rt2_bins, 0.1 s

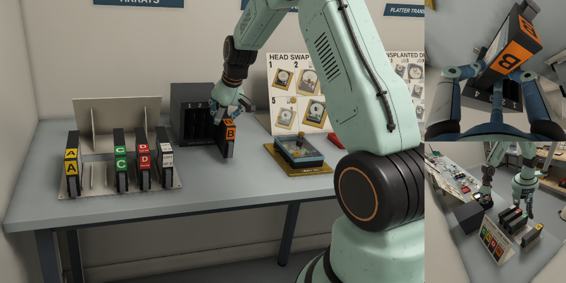R 365 -480 116, 21 -29 -93, 84 54 2, 18, tips 0 -27 146, 4 10 141, -6 10 141. Camera 111 519 560, 24 -86 -45, -95 -30 7

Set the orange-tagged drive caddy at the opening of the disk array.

0 128 128 128 128 128 128 220 128 128 128 128 128 128 128 128 128
